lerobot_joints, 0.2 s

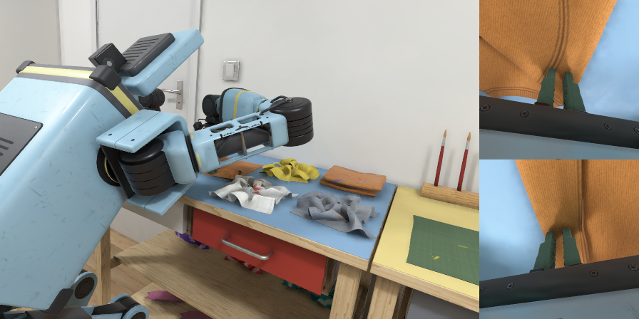R joints -22 136 81 121 110 -89 -18, 460 -174 797, 1 0 -100, 100 5 1, 12. L joints 147 34 -87 116 106 -95 -4, 464 114 797, 1 0 -100, -100 -6 -1, 13. Torso joints 157. Base. Camera -298 -696 1058, 85 47 -23, 50 -86 9
{"right_j1.pos": -22.0, "right_j2.pos": 135.6, "right_j3.pos": 81.3, "right_j4.pos": 120.6, "right_j5.pos": 110.2, "right_j6.pos": -88.9, "right_j7.pos": -17.9, "right_grip.pos": 11, "left_j1.pos": 147.3, "left_j2.pos": 34.2, "left_j3.pos": -86.6, "left_j4.pos": 116.0, "left_j5.pos": 106.5, "left_j6.pos": -95.0, "left_j7.pos": -3.8, "left_grip.pos": 12, "t1.pos": 157.5, "forward.pos": 0.0, "left.pos": 0.0, "turn_left.pos": 0.0}

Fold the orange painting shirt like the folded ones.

{"right_j1.pos": -22.5, "right_j2.pos": 134.7, "right_j3.pos": 82.7, "right_j4.pos": 123.7, "right_j5.pos": 110.8, "right_j6.pos": -89.2, "right_j7.pos": -14.6, "right_grip.pos": 11, "left_j1.pos": 147.3, "left_j2.pos": 34.6, "left_j3.pos": -86.2, "left_j4.pos": 118.3, "left_j5.pos": 107.3, "left_j6.pos": -95.0, "left_j7.pos": -2.9, "left_grip.pos": 12, "t1.pos": 157.5, "forward.pos": 0.0, "left.pos": -0.1, "turn_left.pos": 0.0}
